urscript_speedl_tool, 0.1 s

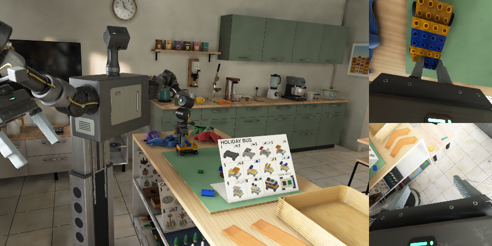R -295 213 545, 56 83 1, -8 6 -99, 110. L 9 614 1759, 0 100 0, 35 0 -94, 30. Base. Camera 702, 1 26 97, 100 -5 0

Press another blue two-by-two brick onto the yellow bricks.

speedl(in_tool([0.000, 0.000, 0.000, 0.00, 0.00, 0.00]), a=5) # right
rq_move(0) # right
speedl(in_tool([0.000, 0.000, 0.000, 0.00, 0.00, 0.00]), a=5) # left
rq_move(253) # left
set_base([0.000, 0.000, 0.00])
